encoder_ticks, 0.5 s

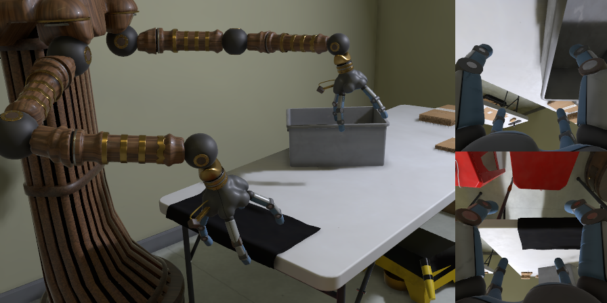R joints 89 75 -101 101 90 -62 -86, 620 -509 834, 28 34 -90, -14 94 31, 178, tips 0 -98 179, 99 0 179, 0 100 179, -99 0 179. L joints 14 86 -87 38 78 -73 -18, 1005 168 963, 30 -1 -96, -69 69 -22, 195, tips 0 110 179, 110 0 179, 0 -110 179, -110 0 179. Torso joints 298. Camera 749 -1613 1424, -13 94 -32, 99 12 -5
3056,2904,904,3199,3073,1344,1073,178,0,-98,179,99,0,179,0,100,179,-99,0,179,2204,3029,1058,2483,2940,1220,1839,195,0,110,179,110,0,179,0,-110,179,-110,0,179,298

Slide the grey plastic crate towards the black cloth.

3085,2863,903,3183,3099,1374,1007,146,0,-86,179,77,0,179,0,77,179,-76,0,179,2196,2976,1026,2470,2917,1283,1850,195,0,110,179,110,0,179,0,-110,179,-110,0,179,300
